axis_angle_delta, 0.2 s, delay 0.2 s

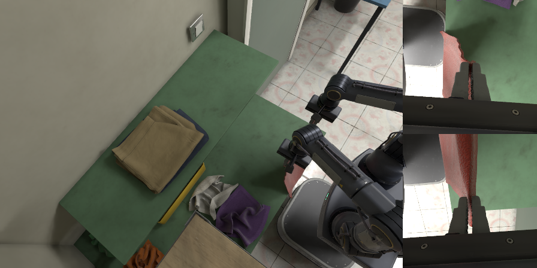R 396 -102 1073, 1 10 -99, 100 0 1, 5. L 395 112 1074, 2 10 -99, 100 1 2, 4. Base. Camera 410 489 2070, 31 -27 -91, -80 -59 -10

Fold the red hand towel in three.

right position: 3.6 0.0 -1.6; rotation: -0.09 -1.00 0.01 2.2; gripper: 0.7
left position: 3.6 0.1 -1.6; rotation: -0.11 -0.99 -0.10 1.8; gripper: 0.0
base: 0.0 0.0 0.0
